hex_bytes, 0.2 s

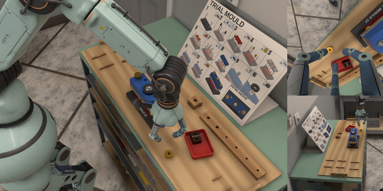R 54 737 490, 0 100 1, 70 0 71, 45, tips 0 -31 147, 26 15 147, -26 15 147. Base. Camera 848, -1 75 66, 100 2 0

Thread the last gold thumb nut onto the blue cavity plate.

71477995980F80945CAEA800800800800800800800800800800800800
